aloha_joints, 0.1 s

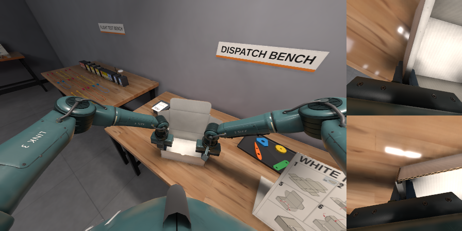R joints 88 29 -127 91 -92 52 -105, 446 -159 807, -1 0 -100, 20 98 0, 9. L joints 84 12 -122 73 -86 56 -130, 494 67 809, 1 0 -100, -20 -98 0, 9. Torso joints 447. Base. Head 1 40. Camera 114 2 1385, 76 2 -64, 2 -100 0
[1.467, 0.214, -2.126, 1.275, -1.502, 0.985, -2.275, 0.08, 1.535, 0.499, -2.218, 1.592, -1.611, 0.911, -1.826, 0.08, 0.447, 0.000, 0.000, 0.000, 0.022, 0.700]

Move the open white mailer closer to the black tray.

[1.467, 0.214, -2.126, 1.275, -1.502, 0.985, -2.275, 0.24, 1.535, 0.499, -2.218, 1.593, -1.611, 0.911, -1.826, 0.24, 0.447, 0.000, 0.000, 0.000, 0.020, 0.699]
